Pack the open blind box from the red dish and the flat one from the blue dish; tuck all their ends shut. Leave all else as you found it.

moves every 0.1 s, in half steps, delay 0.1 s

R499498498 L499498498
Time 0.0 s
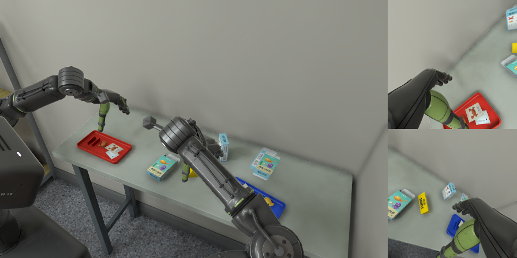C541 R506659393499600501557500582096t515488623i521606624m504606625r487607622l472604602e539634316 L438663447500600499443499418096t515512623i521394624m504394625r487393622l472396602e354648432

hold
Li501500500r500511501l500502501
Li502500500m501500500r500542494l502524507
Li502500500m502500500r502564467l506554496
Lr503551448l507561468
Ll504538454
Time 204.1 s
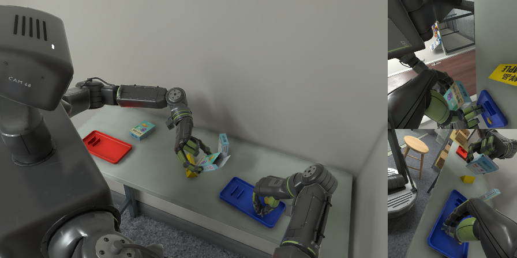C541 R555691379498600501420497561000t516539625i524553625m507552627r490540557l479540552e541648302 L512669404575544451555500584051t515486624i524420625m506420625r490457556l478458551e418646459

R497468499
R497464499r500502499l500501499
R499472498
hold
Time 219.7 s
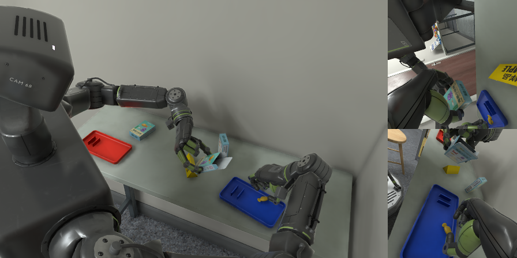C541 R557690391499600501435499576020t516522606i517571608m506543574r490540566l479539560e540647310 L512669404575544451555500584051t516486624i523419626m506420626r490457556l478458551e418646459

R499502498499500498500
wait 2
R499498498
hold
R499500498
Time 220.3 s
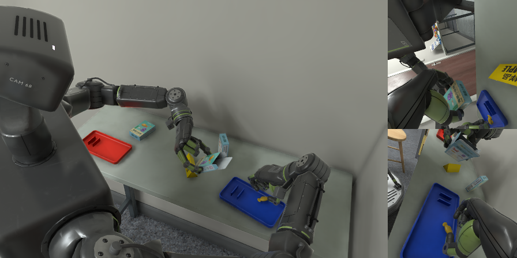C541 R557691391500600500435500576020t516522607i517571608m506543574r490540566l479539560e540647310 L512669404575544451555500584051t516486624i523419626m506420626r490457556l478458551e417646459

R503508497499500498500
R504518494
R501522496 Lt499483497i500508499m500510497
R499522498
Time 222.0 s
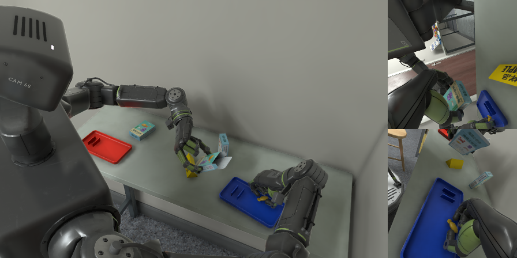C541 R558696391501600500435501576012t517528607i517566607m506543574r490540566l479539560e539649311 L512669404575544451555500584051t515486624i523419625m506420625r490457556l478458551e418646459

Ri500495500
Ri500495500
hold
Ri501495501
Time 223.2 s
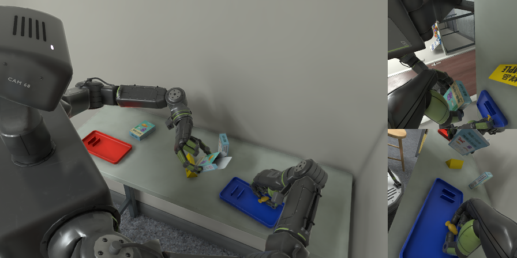C541 R558696391501600500435500576011t517524607i518557608m506543574r490540566l479539560e539649311 L512669404575544451555500584051t515486624i523419625m506420625r490457556l478458551e418646459

Rl501500497
Rm500500497r500500497 Lt500483498i500507500
Rt500503499i500497499m500500497r500500497l501501497
Rm500500497r500500497
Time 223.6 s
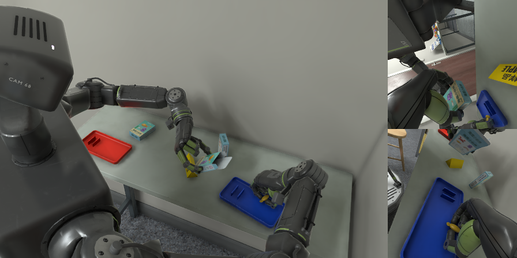C541 R558697391501600500435501576006t517529606i519555606m506544571r490540563l479539557e539649311 L512669404575544451555500584051t515486624i523419625m506420625r490457556l478458551e418646459

Ri500497500m500500497r500500497l500500498
Ri500497500m500500497r500500497l500500498
Rm500500497l500500498
R502500493t501501500i501497500m500500497r500501498l500501498
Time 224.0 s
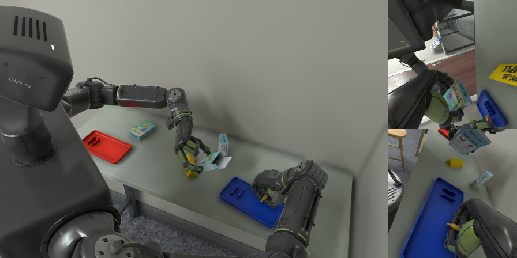C541 R558697391501600500435501576003t517531605i519554606m507544568r490540560l479540554e539649311 L512669404575544451555500584051t515486624i524420626m506420625r490457556l478458551e418646459

R502494493m500501498
R501486496t500502500i500497500l500501499
R499476498t500502500i500497500r499501499
R497470499t500503500i500497499
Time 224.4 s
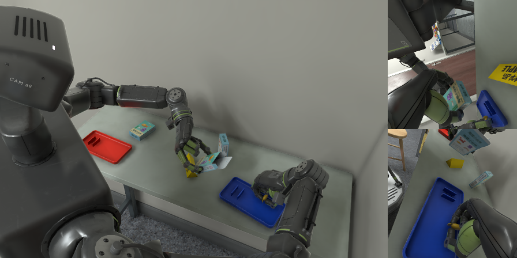C541 R558696390501600499435501576001t518532605i520551607m507544565r490541558l478541552e539649310 L512669404575544451555500584051t515486624i524420626m506420625r490457556l478458551e418646459

R497466499r500501499
R499468498t500503499i501496498
R499480498
Ri501495498
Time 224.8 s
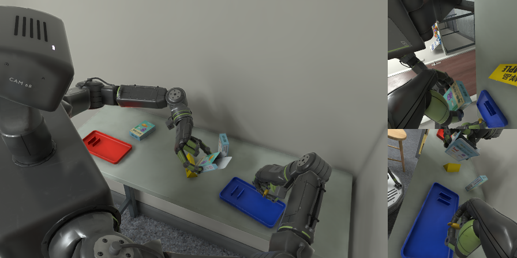C541 R558689390501600499435501576000t518534606i519551607m507545564r490542557l478541552e540647310 L512669404575544451555500584051t515486624i524420626m506420625r490457556l478458551e418646459

hold
hold
R497478499
R496458499
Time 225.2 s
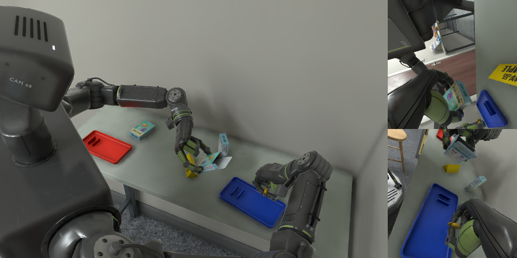C541 R558689390501600499435501576000t518534606i520550608m507545565r490542557l478541552e541646310 L512669404575544451555500584051t515486624i524420626m506420625r490457556l478458551e417646459

R487434500500496500500
R476418504498492501500
R467412508500488500500e512462515
R457416509501484502500e511462517
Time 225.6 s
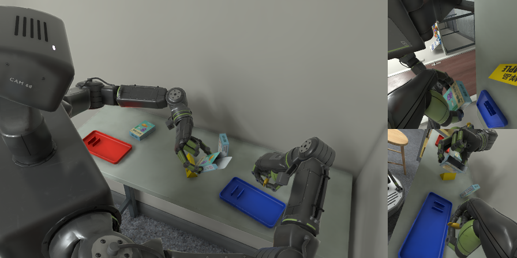C541 R556676391501600499433502574000t518534606i520550608m507545565r490542557l478541552e542642310 L512669404575544451555500584051t515486624i524420626m506420625r490457556l478458551e417646459

R448420510501482502500
R442426510500482500500
R436430512500484500500
R429438515498484501500
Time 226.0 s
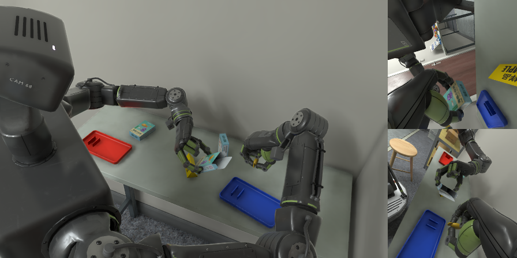C541 R545658394501600500424501565000t518534606i520550608m507545565r490542557l478541552e544635314 L512669404575544451555500584051t515486624i524420626m506420625r490457556l478458551e418646459

R423452517499484503500
R423468517501484502500
R445492511
R470512505500496500500
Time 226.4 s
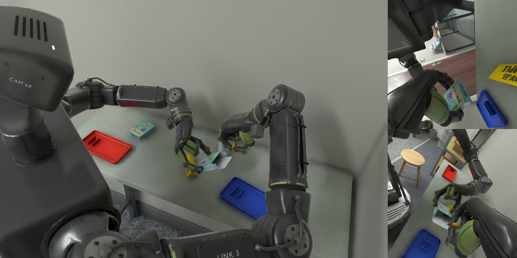C541 R529648398501600499417501555000t518534606i520550608m507545565r490542557l478541552e543632321 L512669404575544451555500584051t515486624i524420626m506420625r490457556l478458551e418646459

hold
R499504496
hold
hold
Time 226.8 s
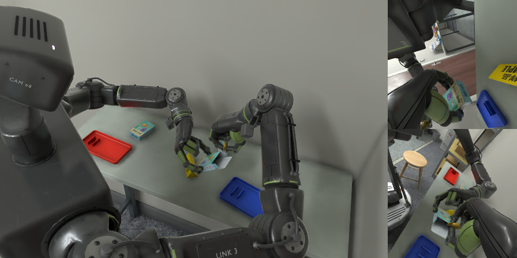C541 R525650398501600499416501554000t518534606i520550608m507545565r490542557l478541552e542633322 L512669404575544451555500584051t515486624i524420626m506420625r490457556l478458551e418646459

hold
hold
hold
R501498496
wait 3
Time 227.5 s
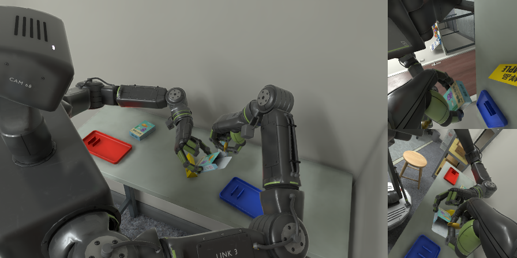C541 R525650398501600499416501554000t518534606i520550608m507545565r490542557l478541552e542633322 L512669404575544451555500584051t515486624i524420626m506420625r490457556l478458551e418646459

R492510501504498505500t500501500i501495496
R487524505507498508500
R485530505510498509500
R487530505510498509500
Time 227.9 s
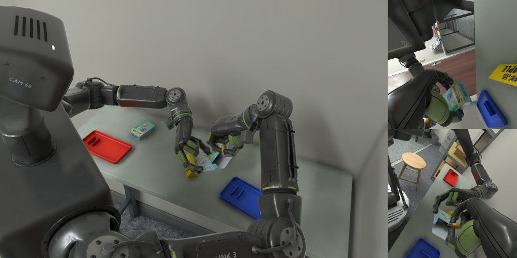C541 R523654399497600503415496553000t518534606i521549607m507545564r490542557l478541552e541636321 L512669404575544451555500584051t515486624i524420626m506420625r490457556l478458551e418646459

R491528503506498506500t500503499i500495497
R494524500503500503500t500502499i499496498
R496514499t500501499i499499499
Rt500499500i499502501
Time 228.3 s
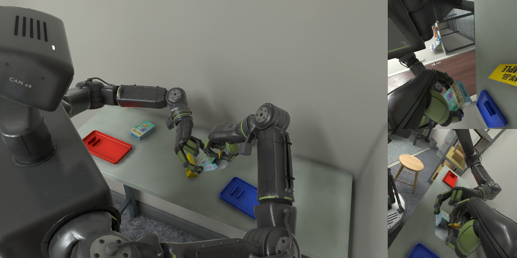C541 R521660401492599507415490552000t517534607i521549607m507545564r490542557l478541552e540642320 L512669404575544451555500584051t515486624i524420626m506420625r490457556l478458551e418646459

Rt500496501i501503501
Rt501494501i501505500
Rt499488499i499517500m500499504r500499504l500500502
Rt500494499i499515500m500500506l500500503
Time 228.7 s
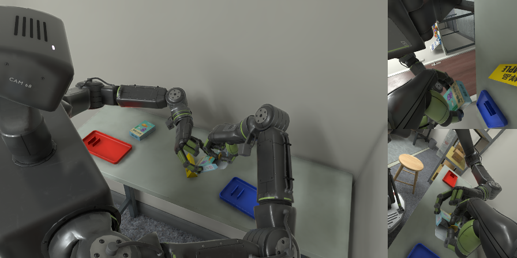C541 R521660401492599507415490552008t518528607i521556607m507544565r490542558l478541552e540642320 L512669404575544451555500584051t515486624i524420626m506420625r490457556l478458551e418646459

Rt499499499i497510500m500500506l500499504
Rt500503500m500500505r500500502l501498505
Ri498500500m500499504r500500502l501498503
Rt500501500r500500502l501499503
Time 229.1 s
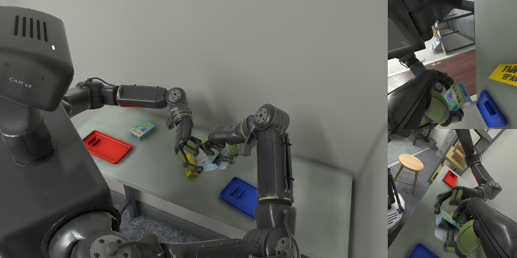C541 R521660401492599507415490552014t517526606i519566607m507544572r490541562l479540557e540642320 L512669404575544451555500584051t515486624i524420626m506420625r490457556l478458551e418646459

Rr500500502
Rr500500502
Rr500500502
hold
Rr500499501
Rr500499501
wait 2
R503486497505500509500
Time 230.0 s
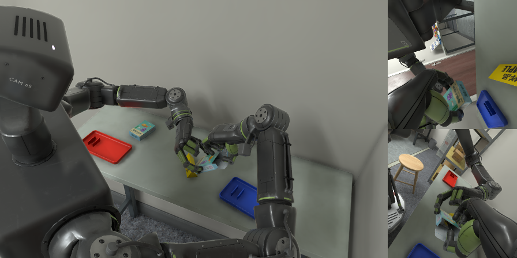C541 R521660401492599507415490552013t517527606i518566607m507543574r490540566l479539559e540642320 L512669404575544451555500584051t515486624i524420626m506420625r490457556l478458551e418646459

R506472494511500517500
R516460486514500522500
R523458481516498526500
R517472488511500517500
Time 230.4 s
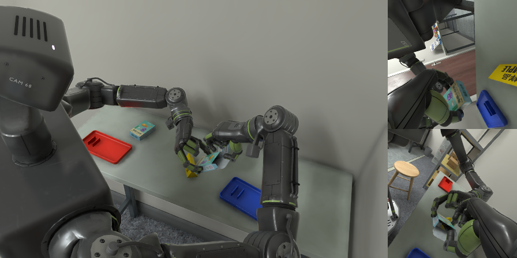C541 R523655400482597513417477551013t517527606i518566607m507543574r490540566l479539559e540643318 L512669404575544451555500584051t515486624i524420626m506420625r490457556l478458551e418646459

R504488494505500507500
hold
hold
hold
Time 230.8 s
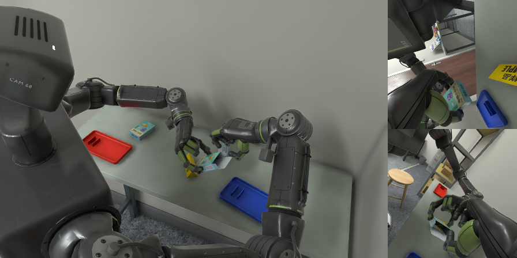C541 R525651398474595518419468549013t517527606i518566607m507543574r490540566l479539559e540644316 L512669404575544451555500584051t515486624i524420626m506420625r490457556l478458551e418646459

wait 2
Ri499501501
Rt501496506i499506508m499500507
Rt501485516i500519517m498505526
Rt500472517i504531516m498530545
R499498498t500468510i504529508m502552542
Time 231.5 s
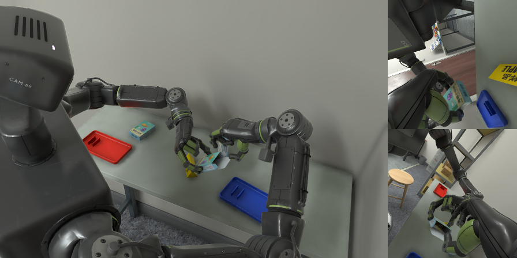C541 R525651398474595518419468549029t518518618i518582621m503543591r490540566l479539559e540644316 L512669404575544451555500584051t515486624i524420626m506420625r490457556l478458551e418646459

Rt498475502i502513501m503558526
Rt497487499i503506499m500535508
Rm500517500
hold
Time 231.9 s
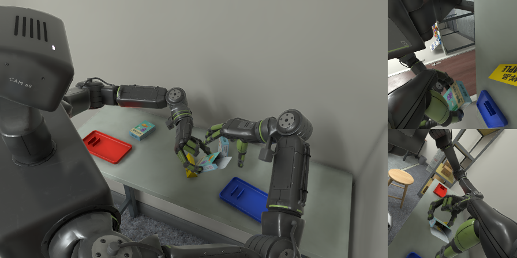C541 R525651399474595518419468549096t516489623i523604625m507601626r490540566l479539559e540644316 L512669404575544451555500584051t515486624i524420626m506420625r490457556l478458551e418646459

hold
R504494499500504500500t500512501i500492501m500493499
R508492499500506500500t500516501i500488501m500489500
R511490500500508500500t500515501i500487500m500488500
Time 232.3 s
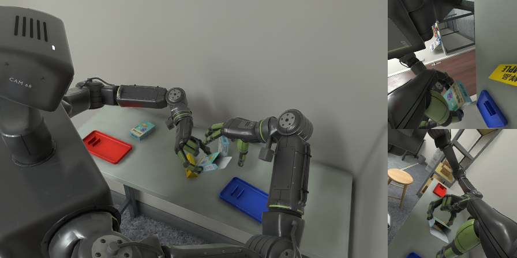C541 R525651399474595518420468550091t515495624i524600626m507601625r490540566l479539559e540644316 L512669404575544451555500584051t515486624i524420626m506420625r490457556l478458551e418646459

R510492503501512502500t500512500i500489500m500488500
R508494505501516502500t500513500i500489500m500488500
R510496509501520502500t500513500i500488500m500488500
R509498512503522503500t500512500i500489500m500488500e503502484
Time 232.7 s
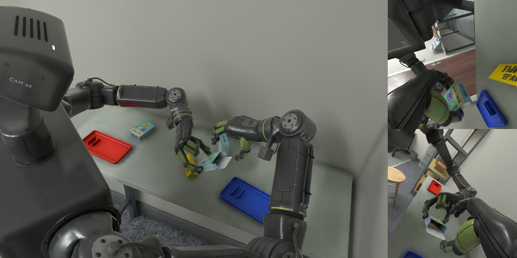C541 R528649400475594521426467558059t515512624i524585626m507586625r490540566l479539559e541644315 L512669404575544451555500584051t515486624i524420626m506420625r490457556l478458551e418646459

R507498512503522503500t500510500i500488500m500488500e501504485
R504500511501522502500t500508500i500489500m500488500
R505500513501522502500t501508498i499495499m500495499r500500499l500500499
R503502514501522504500t500502500i500496500m500496500r499500500l500500501
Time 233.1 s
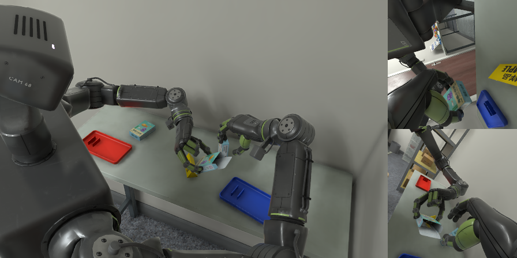C541 R529649404477594526437465569032t515524625i524570626m507571625r490540566l479539559e541645312 L512669404575544451555500584051t515486624i524420626m506420625r490457556l478458551e417645459

R501502515501522504500t501510497i499493498m500494498r500500499l500500499
R498502513501522502500t502523493i499486497m499487496r500501498l500500498
R498504513503522501500t500503500i500498500m500498500r500501500l501500500
R498506513503522503500t499490503i501505502m500504502r500500501l500500501
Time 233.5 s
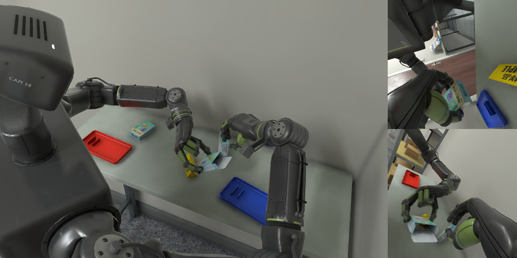C541 R530650408479593530450463579006t517540620i523560623m506562622r490540564l479539558e540647310 L512669404575544451555500584051t515486624i524420626m506420625r490457556l478458551e417645459

R496506512501520504500i501508502
R495504510501516502500r500500501
R495504508500512500500
R493504505500510500500
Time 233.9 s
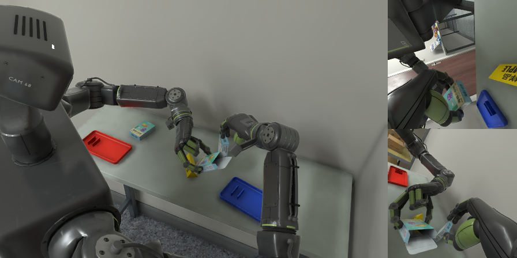C541 R529652411482592534463462585028t515525625i524568625m506568625r490540566l478539559e539649309 L512669404575544451555500584051t515486624i524420626m506420625r490457556l478458551e418645459

R494504502501508502500
hold
R497500499
hold
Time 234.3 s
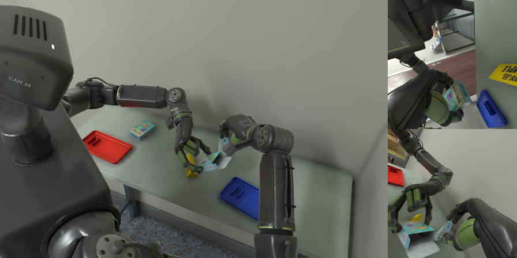C541 R529653411483592535467461586028t515525625i524568625m506568625r490540566l478539559e539650308 L512669404575544451555500584051t515486624i524420626m506420625r490457556l478458551e418645459

R499498498
R499498498501500497500
R494502502501496496500
R489508504500494494500
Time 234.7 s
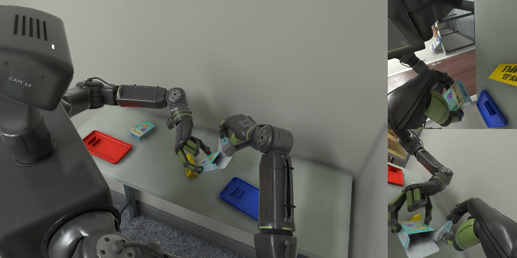C541 R529653412484592535466461586028t515525625i524568625m506568625r490540566l478539559e539650308 L512669404575544451555500584051t515486624i524420626m506420625r490457556l478458551e418645459

R489506498500496494500
R491500486
R492496477
R489496476
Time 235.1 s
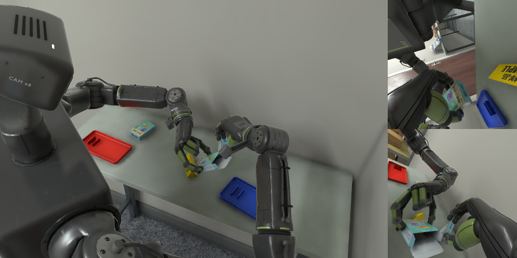C541 R527654411486593534463463585028t515525625i524568625m506568625r490540566l478539559e538651308 L512669404575544451555500584051t515486624i524420626m506420625r490457556l478458551e418645459

R488498479
R489498481
R486502486
R484506491
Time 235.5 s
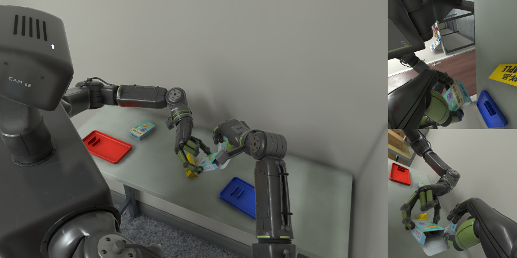C541 R524654407486593534463463585028t515525625i524568625m506568625r490540566l478539559e538652304 L512669404575544451555500584051t515486624i524420626m506420625r490457556l478458551e418645459

R483510495
R485510501 Li499508499m501509499
R494504500
R501496497
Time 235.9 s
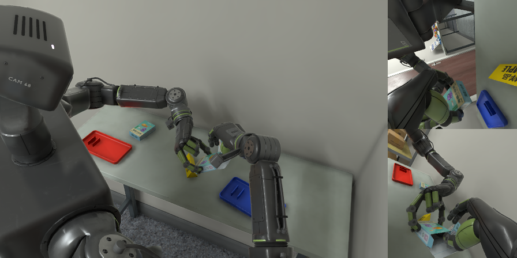C541 R521657406486593534463463585028t515525625i524568625m506568625r490540566l478539559e538653303 L512669404575544451555500584051t515486624i523420626m507420625r490457556l478458551e418645459

R504492494
R504490494
R504490494
R504490492
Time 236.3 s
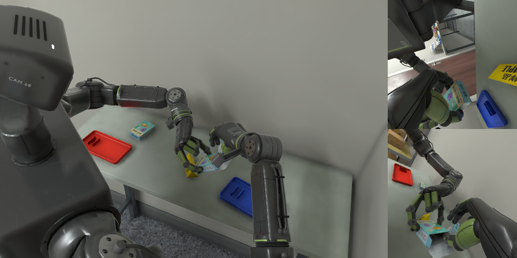C541 R522655406486593534463463585028t515525625i524568625m506568625r490540566l478539559e538653303 L512669404575544451555500584051t515486624i523420626m507420626r490457556l478458551e418645459

R502484482
R497476469
R487480453
R478490444
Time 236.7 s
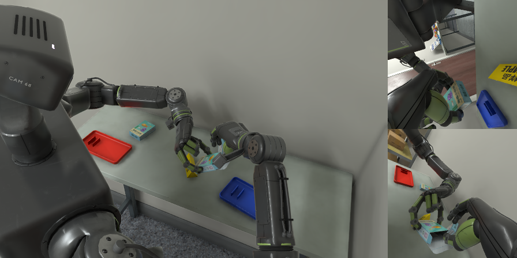C541 R522652401486593534463463585028t515525625i524568625m506568625r490540566l478539559e539652300 L512669404575544451555500584051t515486624i523420626m507420626r490457556l478458551e418645459

R471500449
R471506460
R477512478
R486516497
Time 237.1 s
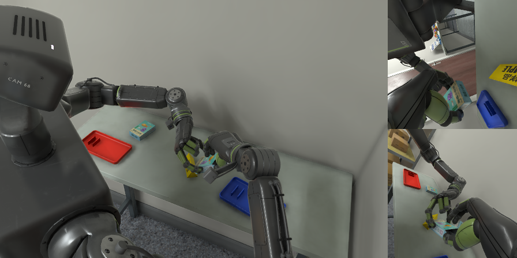C541 R517653391486593534463463585028t515525625i524568625m506568625r490540566l478539559e538653291 L512669404575544451555500584051t515486624i523420626m507420626r490457556l478458551e418645459

R496510508
R505502513
R507496514 Lt502483498m499509498
R510496516
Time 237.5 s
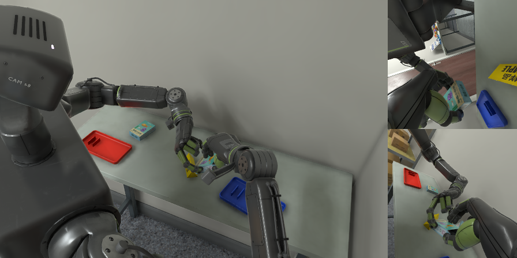C541 R517655393486593534463463585028t515525625i524568625m506568625r490540566l478539559e537654291 L512669404575544451555500584051t515486624i523420626m507420626r490457556l478458551e418645459

R510498516
R508498516
R504502516
R499506515
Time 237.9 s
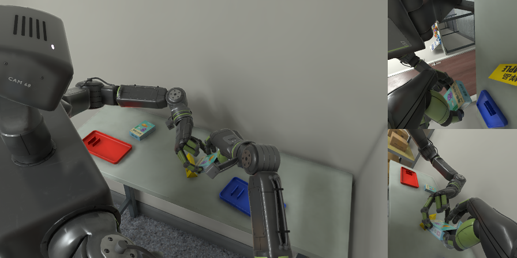C541 R519655397486593534462463585028t515525625i524568625m506568625r490540566l478539559e538654295 L512669404575544451555500584051t516486624i523420626m506421626r490457556l478458551e418645459

R494510513
R491510510
R494504502
R499496496
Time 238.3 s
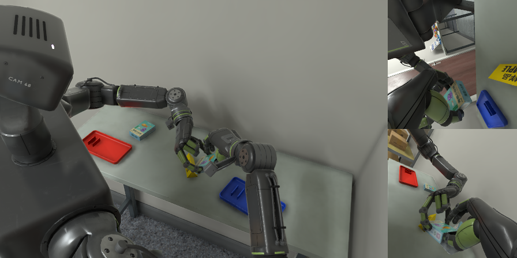C541 R518657400486593534462463585028t515525625i524568625m506568625r490540566l478539559e537655297 L512669404575544451555500584051t516486624i523420626m506421626r490457556l478458551e418645459

R504492494
R506490494
R504490494
R505490496t500506500i500495500m500495500
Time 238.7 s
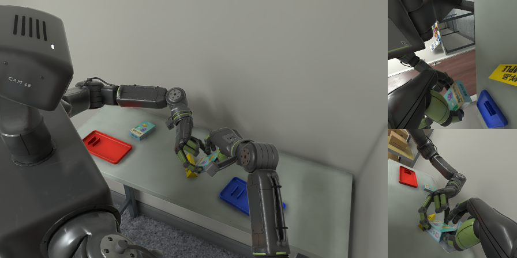C541 R519656399486593534463463585028t515525625i524568625m506568625r490540566l478539559e538654297 L512669404575544451555500584051t516486624i523420626m506421626r490457556l478458551e418645459

R511486500
R517482505t500506500i500495500m500495500
R520482508t500502500i500499500m500499500 Lt500483498i500507500
R522484509t501511497i499495499m500495498r500500499l500500499
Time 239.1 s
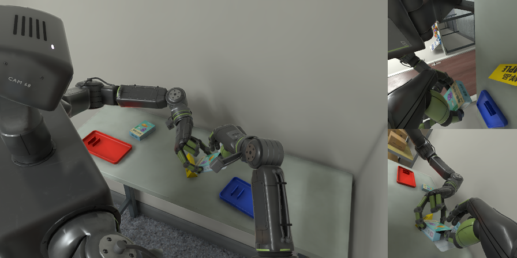C541 R522653400486593534463463585017t515531625i524563625m506563625r490540566l478539559e538653298 L512669404575544451555500584051t516486624i523420626m506421626r490457556l478458551e418645459

R515490505t500502500i500498500m500498500r499500500l501500500
R504494501t501510497i499495499m500495498r500500499l501500499
R499498498t499496501i500501501m500502501r500500501l500500501
Rt499497501i500500501m500501501
hold
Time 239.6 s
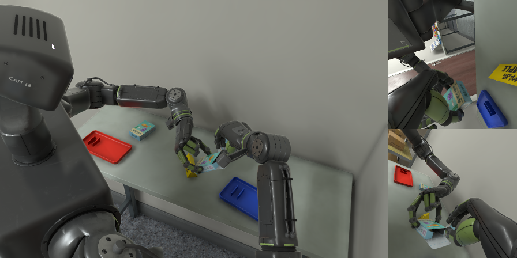C541 R524651401486593534463463585005t516538623i523559625m506559624r490540565l479539559e539651300 L512669404575544451555500584051t515486624i524420626m506420626r490457556l478458551e418645459

Ri501500500
R513498478501500502500
R539498443
R550504433501498502500
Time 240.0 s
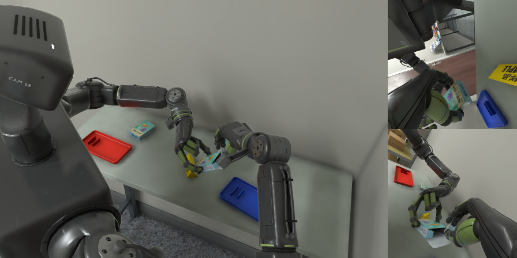C541 R525651400485593534463463585012t515533625i524560626m506561625r490540566l478539560e539651298 L512669404575544451555500584051t515486624i524420626m506420626r490457556l478458551e418645459

R546518451
R535532473500500500500
R523536487
R507534495
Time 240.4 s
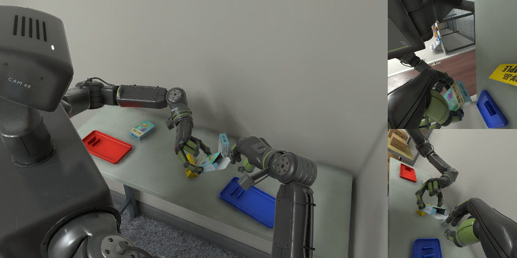C541 R535655389484592535463462585012t515533625i524560626m506561625r490540566l478539560e538652288 L512669404575544451555500584051t515486624i524420626m506420626r490457556l478458551e418645459

R492528503
R484512508
R477494513
R473484514
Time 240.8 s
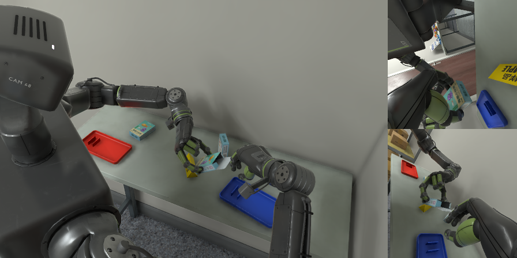C541 R535661390484592535463462585012t515533625i524560626m506561625r490540566l478539560e537655287 L512669404575544451555500584051t515486624i524420626m506420626r490457556l478458551e418645459

R471482515
R471486515e507494512
R471484515
R472484512
